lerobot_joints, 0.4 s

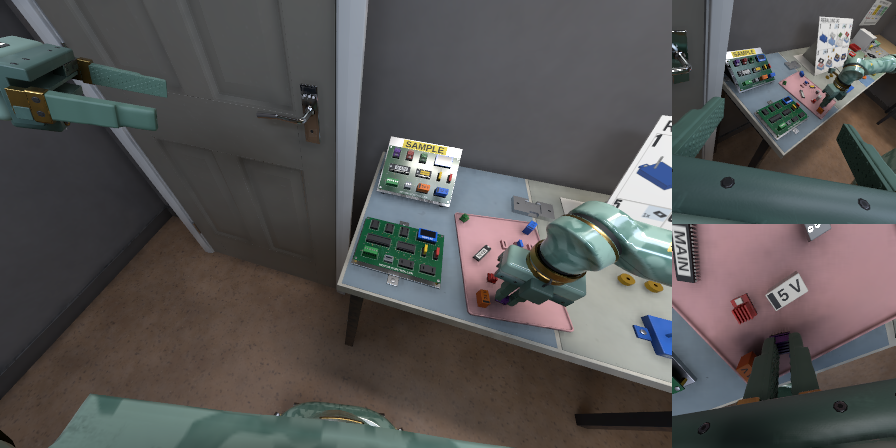R joints 76 70 -91 123 -135 92 53, 378 -310 32, 0 0 -100, -41 -91 0, 12. L joints 21 79 11 124 -68 65 -41, 418 247 373, 38 -85 -37, -87 -46 16, 110. Torso joints 308. Base. Camera 152 7 515, 61 6 -79, 10 -100 0
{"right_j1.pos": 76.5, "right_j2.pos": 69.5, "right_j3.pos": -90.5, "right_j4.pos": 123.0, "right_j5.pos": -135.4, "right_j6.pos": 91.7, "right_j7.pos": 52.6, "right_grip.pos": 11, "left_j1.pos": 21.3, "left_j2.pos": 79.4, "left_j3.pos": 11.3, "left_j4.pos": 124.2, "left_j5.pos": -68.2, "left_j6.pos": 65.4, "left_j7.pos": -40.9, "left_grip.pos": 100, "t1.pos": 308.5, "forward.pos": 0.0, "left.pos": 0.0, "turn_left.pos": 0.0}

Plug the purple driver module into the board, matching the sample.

{"right_j1.pos": 81.9, "right_j2.pos": 66.1, "right_j3.pos": -89.6, "right_j4.pos": 123.4, "right_j5.pos": -133.6, "right_j6.pos": 97.9, "right_j7.pos": 44.2, "right_grip.pos": 0, "left_j1.pos": 21.3, "left_j2.pos": 79.4, "left_j3.pos": 11.2, "left_j4.pos": 124.1, "left_j5.pos": -68.2, "left_j6.pos": 65.4, "left_j7.pos": -41.0, "left_grip.pos": 100, "t1.pos": 308.5, "forward.pos": 0.0, "left.pos": -0.1, "turn_left.pos": 0.0}
